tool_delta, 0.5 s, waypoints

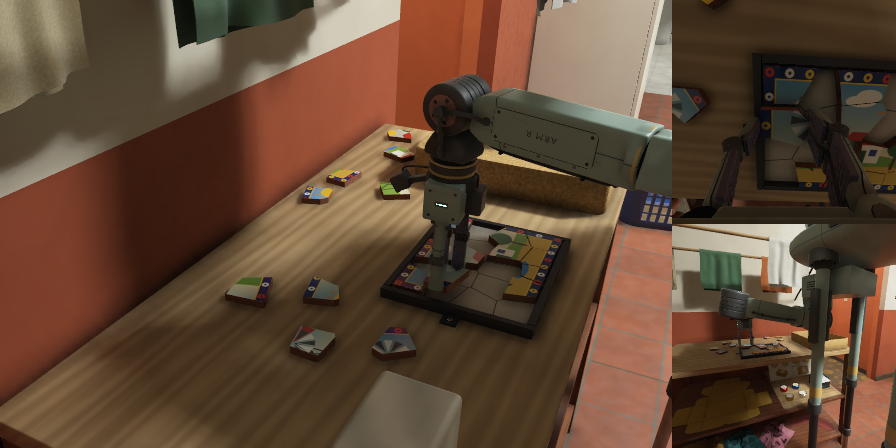R 158 507 825, 0 100 0, 42 -1 91, 58. Base. Camera 560, 0 47 88, 100 0 0

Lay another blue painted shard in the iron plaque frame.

R501500504500500500494 B500500500
